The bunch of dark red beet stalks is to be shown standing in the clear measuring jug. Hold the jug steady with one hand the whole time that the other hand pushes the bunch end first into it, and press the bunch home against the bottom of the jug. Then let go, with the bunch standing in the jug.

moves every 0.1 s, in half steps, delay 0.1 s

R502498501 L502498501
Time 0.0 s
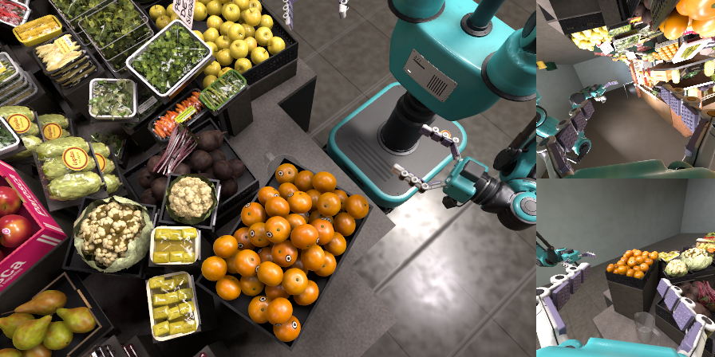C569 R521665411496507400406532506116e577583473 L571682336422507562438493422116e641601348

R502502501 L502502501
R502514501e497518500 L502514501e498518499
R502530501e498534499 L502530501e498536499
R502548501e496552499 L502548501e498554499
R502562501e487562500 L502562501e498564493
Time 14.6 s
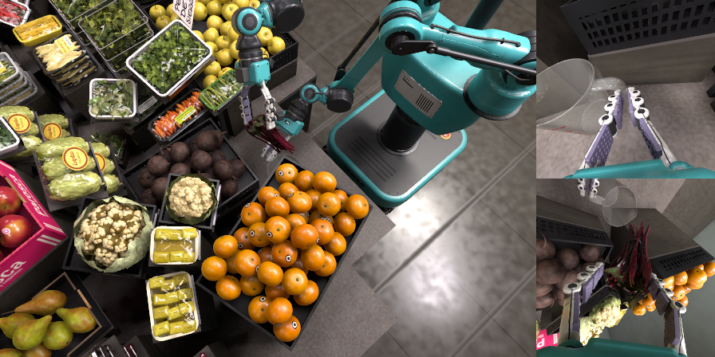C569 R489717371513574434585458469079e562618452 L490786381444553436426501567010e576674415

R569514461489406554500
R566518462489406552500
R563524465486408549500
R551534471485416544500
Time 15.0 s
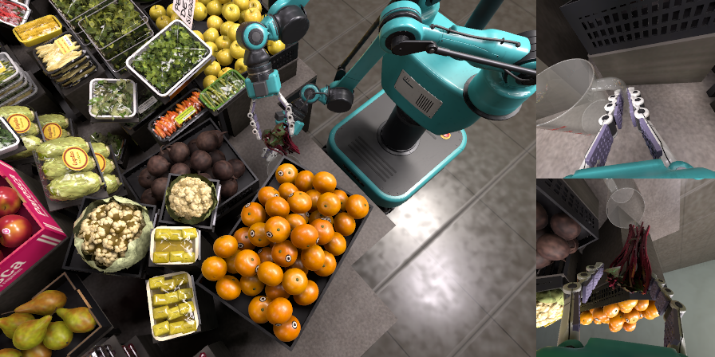C569 R499720366524575439597482515079e561619448 L490786381444553437426501567010e576674415

R541542478486426539500
R527544488487442530500
R516540492492458521500
R507526498496476512500
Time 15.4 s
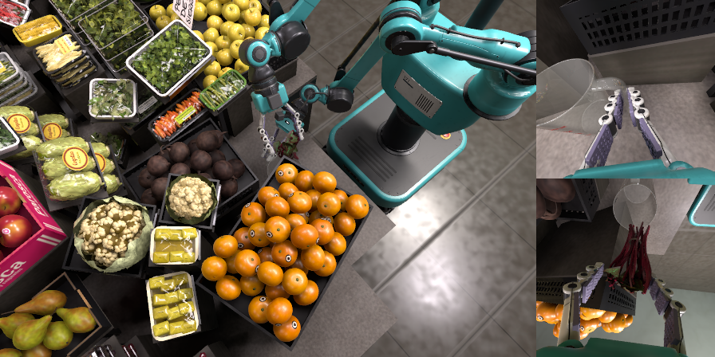C569 R504728363531576444586503552079e558623444 L490786381444553437426501567010e576674415

R504512498498488506500
hold
hold
hold
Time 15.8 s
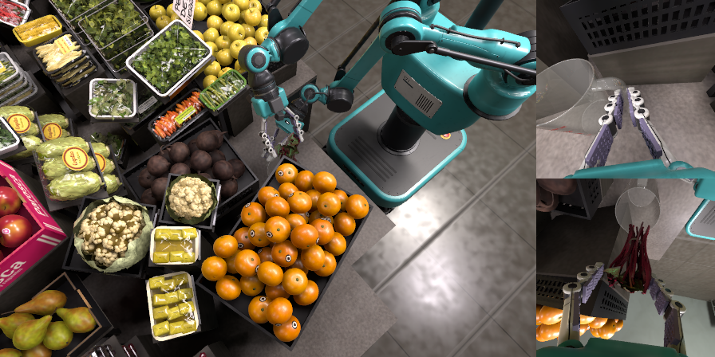C569 R504730363532577444584505555079e557624443 L490786381444553436426501567010e576674415

R501512498
R501532498
R500560497
R500580497
R500596497
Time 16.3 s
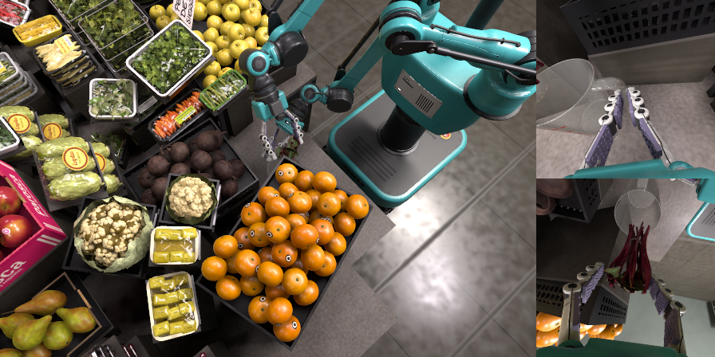C569 R504736362532576444584505554079e553629440 L490786381444553437426501567010e576674415

R500604497
R501606498
R502606501
R502596501
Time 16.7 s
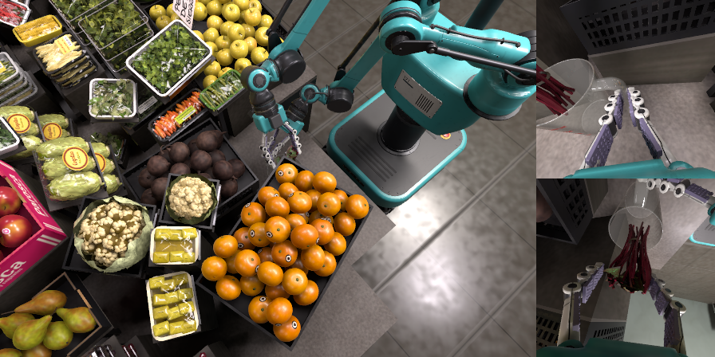C569 R504756362532576444584505554079e545639435 L490786381444553437426501567010e576674415

R502584501
R502566501
R503550500
R503536500
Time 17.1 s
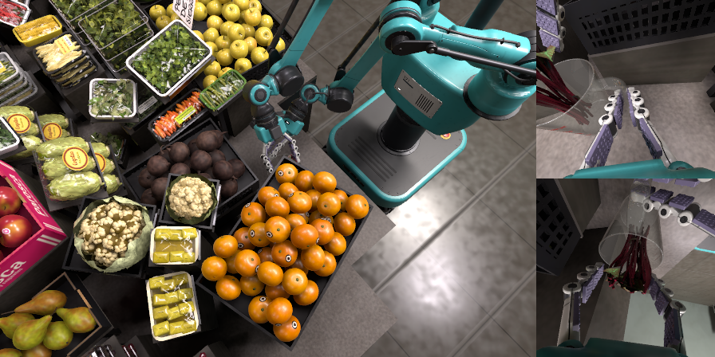C569 R503769362532576444584505554079e540648432 L490786381444553436426501567010e576674415

R503528500
R502522501
R500516500
hold
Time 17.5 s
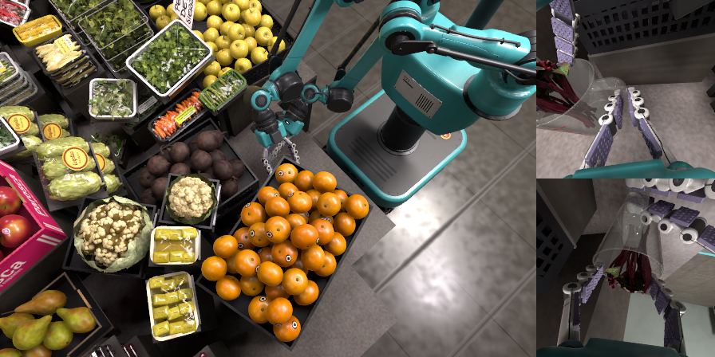C569 R504773362532577444584505554079e538652431 L490786381444553436426501567010e576674415

hold
hold
R503506500
R503508500
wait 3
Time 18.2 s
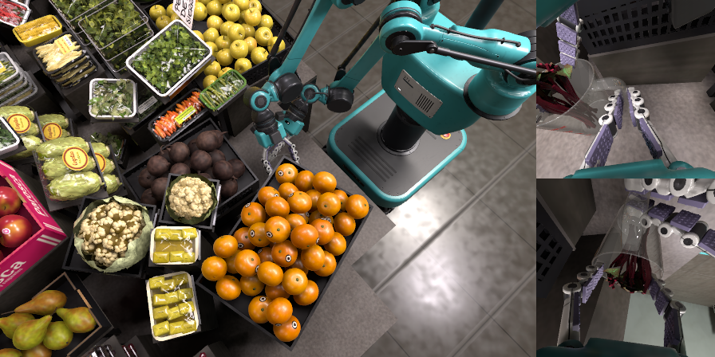C569 R503774362532576444584504554079e538653431 L490786381444553436426501567010e576675415

R503502500
R503498500
R503496500
R503498500502500501510
R503498500502500501509
hold
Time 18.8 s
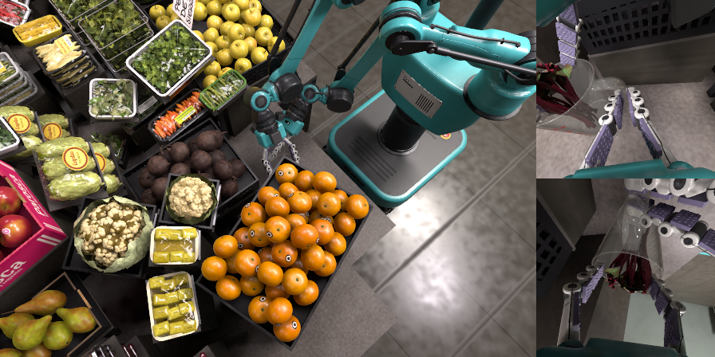C569 R504773362532576444584505554079e538652431 L490786381444553436426501567010e576674415

R501496498500500500500
R500494500
R500490503
R499482504500500500506
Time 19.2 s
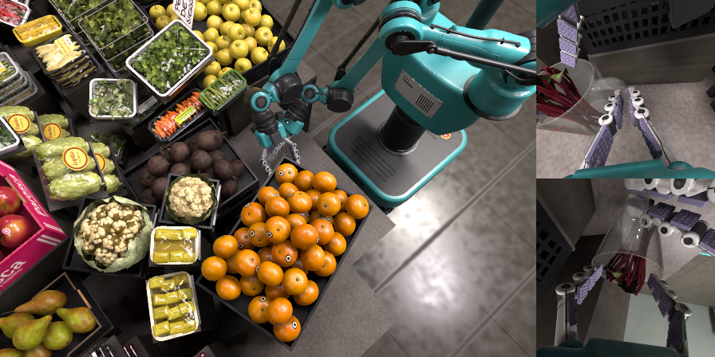C569 R504774362532577444584504554087e538652431 L490786381444553436426501567010e576674415

R497468510
R494454515500500500528 L502496501502500501515
R489436522
R486418525 L503496502
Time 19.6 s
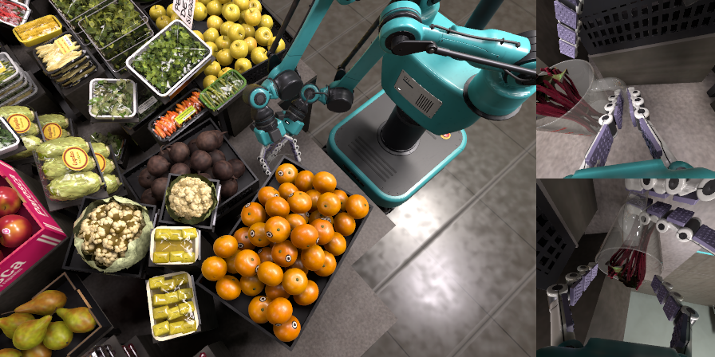C569 R502767364532577444584504554116e540647434 L490787381444553437426501567023e576674415

R485400526 L510490507
R488388526 L517482518
R488380526 L527470530
R489382524 L537462540
